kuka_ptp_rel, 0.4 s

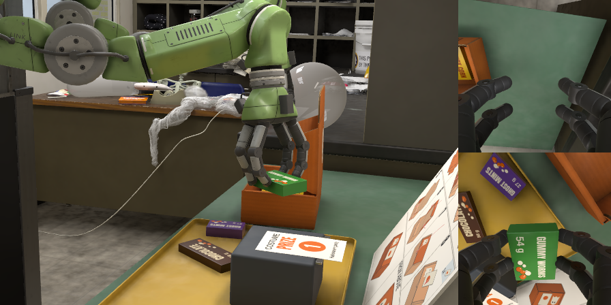R joints -22 -12 79 39 35 -126 14, 521 -58 123, 14 -11 -98, 63 78 0, 50, tips 19 -34 146, 18 32 146, -18 32 146, -18 -34 146. L joints 27 -25 83 62 59 -139 -60, 466 369 176, 20 0 -98, -2 100 0, 53, tips 18 34 147, 18 -34 147, -18 -35 146, -18 35 146. Torso joints 710. Base. Camera 669 -995 369, -23 95 -22, 97 24 3

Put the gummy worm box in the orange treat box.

R: PTP_REL {A1 -3.79, A2 -15.13, A3 3.95, A4 13.75, A5 2.30, A6 0.52, A7 -21.23}
R: GRIP(35.0)
L: PTP_REL {A1 -0.02, A2 0.20, A3 -0.12, A4 -0.14, A5 -0.05, A6 0.05, A7 -0.03}
L: GRIP(53.1)
